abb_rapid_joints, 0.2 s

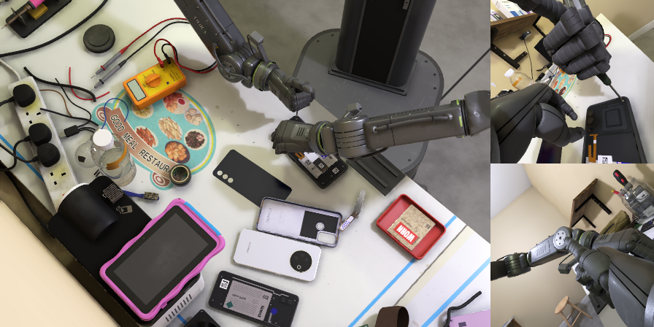R joints 37 55 -88 102 25 43 104, 356 -53 130, -37 93 8, 92 35 15, 0, tips 59 78 67, 19 36 49, 5 34 43, -10 33 39, -23 30 41. L joints 66 18 -98 82 102 -30 -44, 455 -99 38, 0 -21 -98, 0 98 -21, 6, tips 12 -26 105, 13 -52 105, 5 -37 62, -8 -34 56, -18 -33 50. Torso joints 717. Base. Camera 1045 67 1380, -36 -16 -92, -34 94 -3
T_ROB_R: MoveAbsJ [37.1,54.5,-88.2,102.3,24.9,42.7,104.5], vmax, fine, tool0;
T_ROB_R: g_MoveTo 0.0;
T_ROB_R: Set_thumb [58.7,77.7,67.2];
T_ROB_R: Set_index [19.3,35.7,49.4];
T_ROB_R: Set_middle [5.0,34.4,43.5];
T_ROB_R: Set_ring [-9.8,33.3,39.2];
T_ROB_R: Set_little [-23.4,30.0,40.9];
T_ROB_L: MoveAbsJ [65.9,18.2,-98.2,82.0,102.2,-29.5,-44.3], vmax, fine, tool0;
T_ROB_L: g_MoveTo 5.9;
T_ROB_L: Set_thumb [12.3,-26.1,104.7];
T_ROB_L: Set_index [12.9,-52.3,105.0];
T_ROB_L: Set_middle [5.1,-36.9,62.5];
T_ROB_L: Set_ring [-8.3,-34.0,55.6];
T_ROB_L: Set_little [-18.2,-32.7,50.1];
Set_torso [717.5];
Set_base [0.0,0.0,0.0];

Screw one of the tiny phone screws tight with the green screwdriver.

T_ROB_R: MoveAbsJ [25.5,54.4,-78.1,106.5,37.0,36.5,89.1], vmax, fine, tool0;
T_ROB_R: Set_thumb [54.1,80.6,67.1];
T_ROB_R: Set_index [18.7,37.0,47.0];
T_ROB_R: Set_middle [4.7,36.8,44.1];
T_ROB_R: Set_ring [-10.1,34.9,39.0];
T_ROB_R: Set_little [-23.6,30.9,39.9];
T_ROB_L: MoveAbsJ [66.0,18.1,-98.1,81.9,102.3,-29.6,-44.3], vmax, fine, tool0;
T_ROB_L: g_MoveTo 6.0;
T_ROB_L: Set_thumb [12.1,-25.7,104.0];
T_ROB_L: Set_index [12.6,-52.9,105.0];
T_ROB_L: Set_middle [5.1,-36.6,63.2];
T_ROB_L: Set_ring [-8.3,-33.8,56.4];
T_ROB_L: Set_little [-18.0,-32.7,50.2];
Set_base [0.0,-0.2,0.0];
